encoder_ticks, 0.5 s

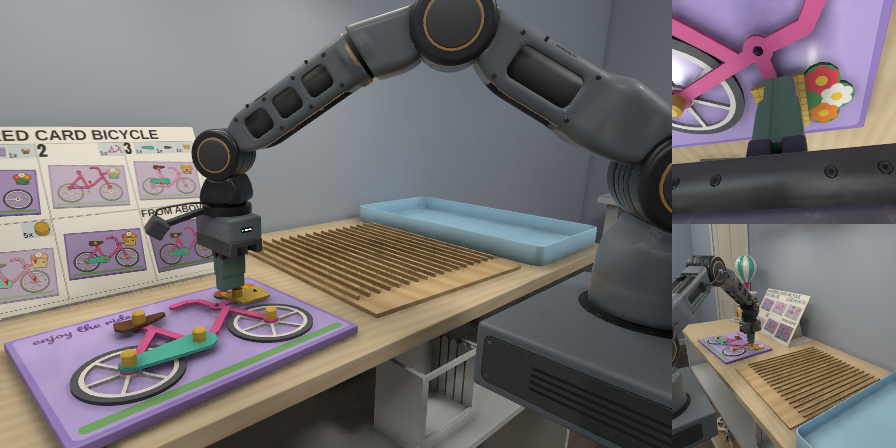R joints -37 51 74 -1 56 -56, 510 338 50, 0 -1 -100, 100 6 0, 0. Torso joints 464. Base. Camera -86 651 291, 73 -64 -23, -65 -76 2
1626,2625,2885,2042,2686,1408,0,464,0,0,2048

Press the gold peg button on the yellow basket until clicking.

1648,2438,3044,2045,2709,1385,53,465,0,0,2048
